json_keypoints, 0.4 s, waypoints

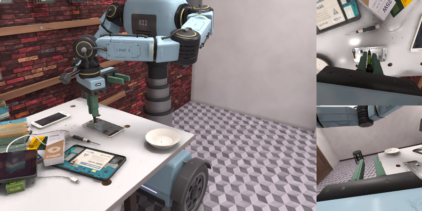R 325 69 119, -5 100 0, 100 5 -1, 28. L 539 129 77, 0 0 -100, -28 -96 0, 14. Camera 1041 752 427, -75 -54 -39, -58 81 0
{"right": {"points": [331.1, -50.6, 118.6, 300.7, 68.0, 119.4, 348.7, 70.5, 118.8]}, "left": {"points": [538.9, 129.2, 197.2, 533.9, 112.3, 77.3, 543.6, 145.2, 77.1]}}

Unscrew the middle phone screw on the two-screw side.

{"right": {"points": [330.9, -50.7, 118.2, 300.3, 67.8, 119.0, 348.7, 70.4, 118.5]}, "left": {"points": [538.9, 129.3, 199.7, 535.9, 119.3, 79.7, 541.5, 138.5, 79.7]}}
